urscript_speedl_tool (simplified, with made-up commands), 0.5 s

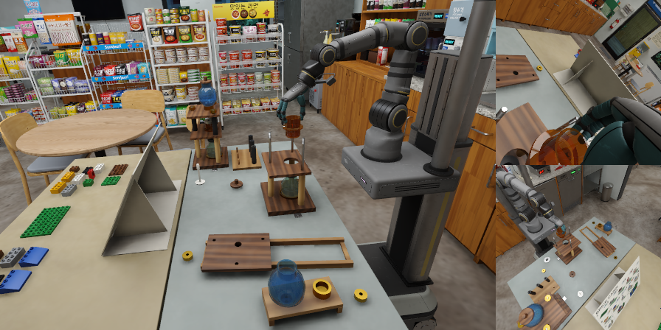R 129 310 919, 0 100 0, -97 0 -26, 44, tips 13 7 104, 18 63 105, 3 63 105. Base. Camera 615, -2 46 89, 100 5 0

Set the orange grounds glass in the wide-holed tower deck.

speedl(in_tool([0.016, 0.005, 0.112, 0.00, -0.01, -0.06]), a=5)
rq_move(163)
set_thumb([0.000, 0.000, 0.000])
set_index([0.000, 0.000, 0.000])
set_middle([0.000, 0.000, 0.000])
set_base([0.000, 0.000, 0.000])
